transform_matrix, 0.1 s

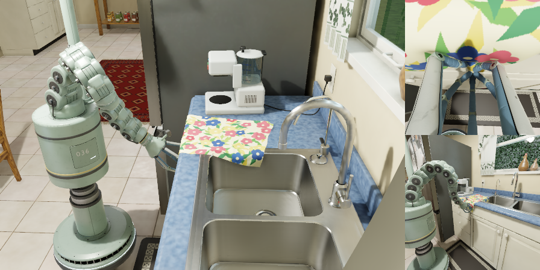R 501 279 799, 49 53 -69, 4 -81 -59, 19, tips 0 -29 188, 11 -4 191, 5 7 192, -5 7 193, -7 -2 192. Camera 1551 -505 1707, -66 56 -49, 66 75 -2
matrix: 0.869 0.038 0.494 0.501 -0.263 -0.810 0.525 0.279 0.420 -0.586 -0.693 0.799; gripper: 0.019; thumb: 0.000 -0.029 0.188; index: 0.011 -0.004 0.191; middle: 0.005 0.007 0.192; ring: -0.005 0.007 0.193; little: -0.007 -0.002 0.192

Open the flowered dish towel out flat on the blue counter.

matrix: 0.858 0.026 0.513 0.513 -0.286 -0.805 0.519 0.280 0.427 -0.592 -0.683 0.805; thumb: 0.000 -0.044 0.191; index: 0.006 -0.002 0.191; middle: 0.001 0.002 0.191; ring: 0.000 0.001 0.192; little: 0.000 0.000 0.191
